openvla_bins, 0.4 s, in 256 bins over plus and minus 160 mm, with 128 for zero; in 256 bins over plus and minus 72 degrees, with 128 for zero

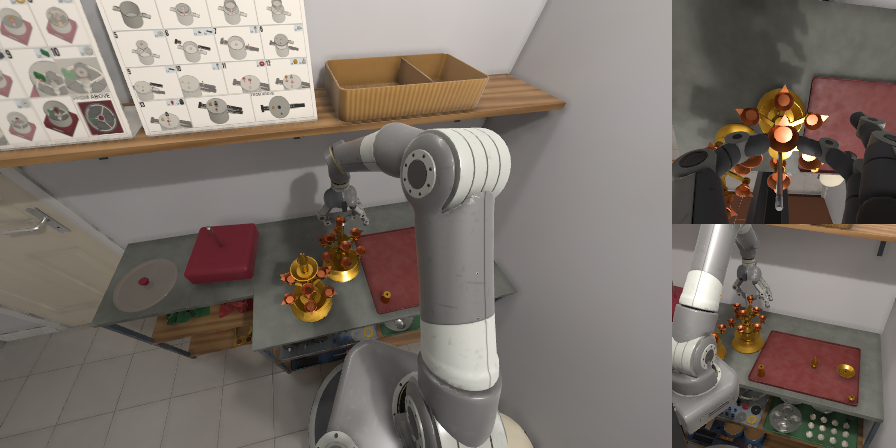R 17 -12 858, 2 63 77, 97 -19 13, 31, tips 0 -29 158, 30 95 176, 0 25 160, -30 95 176. Base. Head 18 50. Camera 908, 0 -64 -77

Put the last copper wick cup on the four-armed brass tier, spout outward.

128 129 130 128 128 128 28 128 128 128 128 128 128 128 128 128 128 128 128 128 128 128 128 128
